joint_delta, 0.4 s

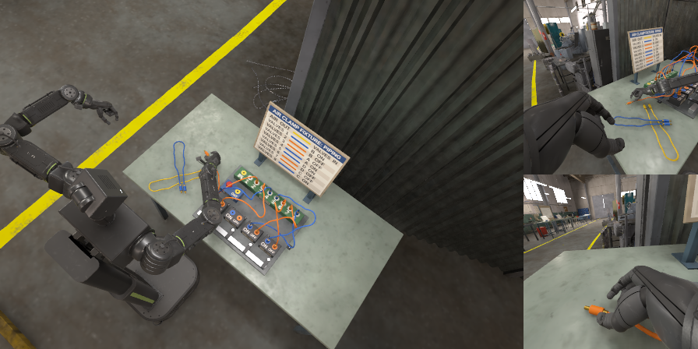R joints 53 6 -82 53 12 -22 114, 638 90 27, 16 70 -69, 98 -22 0, 14, tips 13 21 104, 13 58 105, 6 36 62, -8 34 55, -18 33 50. L joints 59 108 -64 104 144 -59 -21, 374 419 315, -15 -55 -82, -97 26 0, 14, tips 12 -20 104, 13 -58 105, 5 -36 62, -8 -34 55, -18 -33 50. Torso joints 847. Base. Camera 52 -545 1652, 38 19 -90, 63 -77 10

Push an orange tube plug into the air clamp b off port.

R491414507339485577492501t499500500i500500500m500500499r500500499l499500500 L500501501502500501501501t500501500i500500500m500500500r500500500l500500500 B500500500
